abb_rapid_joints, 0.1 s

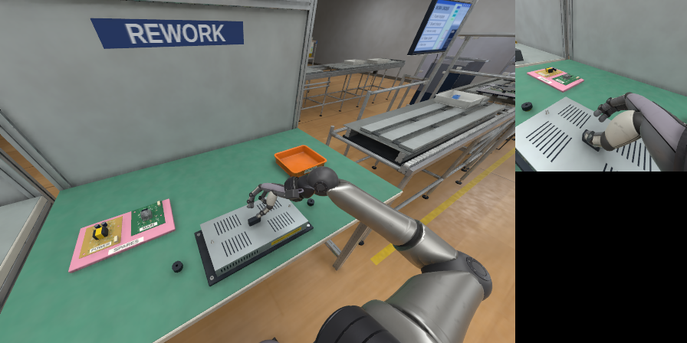R joints 151 104 43 130 -76 -56 35, 404 -183 910, -4 64 -76, 99 12 4, 27, tips 13 20 105, 20 59 105, 5 59 105, -9 34 56. Torso joints 622. Base. Camera 125 -43 1306, 68 -36 -63, -47 -88 0
MoveAbsJ [151.3,103.7,43.1,129.7,-76.3,-55.7,35.3], vmax, fine, tool0;
g_MoveTo 26.5;
Set_thumb [12.7,19.9,104.7];
Set_index [19.6,58.7,105.2];
Set_middle [4.9,59.5,105.1];
Set_ring [-8.7,33.7,55.5];
Set_torso [621.8];
Set_base [0.0,0.0,0.0];

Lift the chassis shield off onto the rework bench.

MoveAbsJ [150.3,106.5,46.1,130.4,-81.3,-59.6,42.2], vmax, fine, tool0;
Set_thumb [12.9,19.9,104.7];
Set_index [19.9,58.4,105.0];
Set_middle [4.9,60.1,105.7];
Set_ring [-8.8,33.7,55.6];
Set_torso [622.8];
Set_base [-0.1,0.0,0.0];
